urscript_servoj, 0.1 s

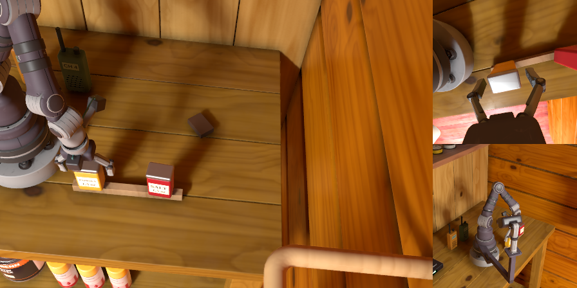R joints -38 26 -46 133 -30 31 -116, 172 35 960, -10 13 -99, 82 57 -1, 76. Camera 617 -216 1731, -31 49 -82, 78 62 7
servoj([-0.6598, 0.4530, -0.8101, 2.3240, -0.5223, 0.5495, -2.0296])
rq_move(44)

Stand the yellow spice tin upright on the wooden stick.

servoj([-0.6698, 0.4186, -0.8226, 2.3185, -0.5097, 0.5867, -2.0298])
